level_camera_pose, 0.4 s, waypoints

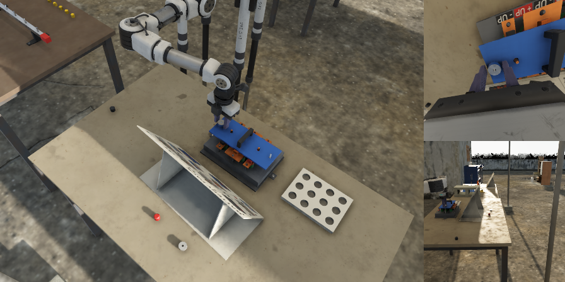R 65 925 754, 0 100 0, 72 0 -69, 35. Base. Camera 1839, 3 81 58, 100 -3 0
R516731438500600500572500431035 B500500500

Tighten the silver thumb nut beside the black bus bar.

R516731438500600500599500517035
